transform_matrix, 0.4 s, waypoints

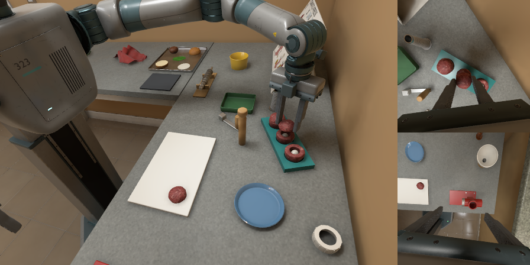R 462 -408 1182, 0 0 -100, 0 -100 0, 128. L 753 222 944, 0 0 -100, 92 -39 0, 48. Base. Camera 760 -346 1420, -37 64 -67, 91 40 -12
right matrix: 1.000 0.000 -0.002 0.462 0.000 -1.000 0.002 -0.408 -0.002 -0.002 -1.000 1.182; gripper: 0.128
left matrix: 0.389 0.921 -0.002 0.753 0.921 -0.389 -0.002 0.222 -0.003 -0.002 -1.000 0.944; gripper: 0.048
base: 0.000 0.000 0.000

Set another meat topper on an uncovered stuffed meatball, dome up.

right matrix: 1.000 0.000 -0.001 0.462 0.000 -1.000 0.001 -0.408 -0.001 -0.001 -1.000 1.182
left matrix: 0.389 0.921 -0.001 0.752 0.921 -0.389 -0.002 0.222 -0.003 0.000 -1.000 0.929; gripper: 0.044
